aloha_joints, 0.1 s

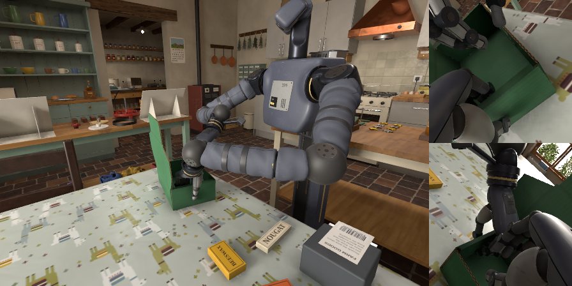R joints 54 29 -75 123 20 -69 57, 462 40 122, 20 19 -96, 80 54 27, 25, tips 15 27 124, 21 67 125, 4 67 125, -12 67 121, -27 69 109. L joints 54 35 -64 85 91 -68 -55, 525 98 36, 0 0 -100, 3 100 0, 3, tips 15 -41 122, 20 -59 125, 4 -59 124, -13 -58 120, -28 -57 109. Torso joints 652. Base. Camera 699 728 433, -35 -88 -30, -93 38 -1
[0.950, 0.608, -1.114, 1.476, 1.581, -1.180, -0.959, 0.03, 0.015, -0.041, 0.122, 0.020, -0.059, 0.125, 0.004, -0.059, 0.124, -0.013, -0.058, 0.120, -0.028, -0.057, 0.109, 0.940, 0.505, -1.313, 2.149, 0.354, -1.203, 0.987, 0.26, 0.015, 0.027, 0.124, 0.021, 0.067, 0.125, 0.004, 0.067, 0.125, -0.012, 0.067, 0.121, -0.027, 0.069, 0.109, 0.652, 0.000, 0.000, 0.000]

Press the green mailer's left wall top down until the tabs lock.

[0.948, 0.606, -1.117, 1.475, 1.579, -1.178, -0.958, 0.00, 0.020, -0.072, 0.104, 0.019, -0.040, 0.116, 0.005, -0.051, 0.121, -0.012, -0.055, 0.120, -0.027, -0.057, 0.109, 0.884, 0.408, -1.314, 2.170, 0.183, -1.367, 1.123, 0.26, 0.015, 0.027, 0.124, 0.021, 0.067, 0.125, 0.004, 0.067, 0.125, -0.012, 0.067, 0.121, -0.027, 0.070, 0.109, 0.652, 0.000, 0.000, 0.000]
